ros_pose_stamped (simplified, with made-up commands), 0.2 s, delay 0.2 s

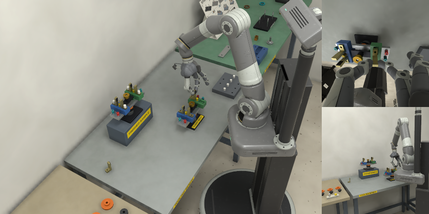R 326 -264 171, -17 23 -96, -53 -84 -11, 10, tips 0 -18 175, 30 95 176, 0 15 178, -30 95 176. Base. Camera 386 1240 1494, 6 -72 -69, -100 -3 -6
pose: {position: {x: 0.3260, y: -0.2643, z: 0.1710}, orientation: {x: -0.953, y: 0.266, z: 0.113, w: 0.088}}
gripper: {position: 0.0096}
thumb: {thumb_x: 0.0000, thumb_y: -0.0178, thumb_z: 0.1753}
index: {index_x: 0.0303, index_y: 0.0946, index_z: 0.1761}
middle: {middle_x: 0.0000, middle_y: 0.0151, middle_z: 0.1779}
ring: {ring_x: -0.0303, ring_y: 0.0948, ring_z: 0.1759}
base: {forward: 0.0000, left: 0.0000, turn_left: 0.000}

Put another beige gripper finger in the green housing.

pose: {position: {x: 0.3268, y: -0.2684, z: 0.1687}, orientation: {x: -0.953, y: 0.266, z: 0.113, w: 0.088}}
gripper: {position: 0.0000}
thumb: {thumb_x: 0.0000, thumb_y: -0.0016, thumb_z: 0.1683}
index: {index_x: 0.0303, index_y: 0.0951, index_z: 0.1761}
middle: {middle_x: 0.0000, middle_y: -0.0124, middle_z: 0.1645}
ring: {ring_x: -0.0303, ring_y: 0.0956, ring_z: 0.1760}
base: {forward: 0.0000, left: 0.0000, turn_left: 0.001}
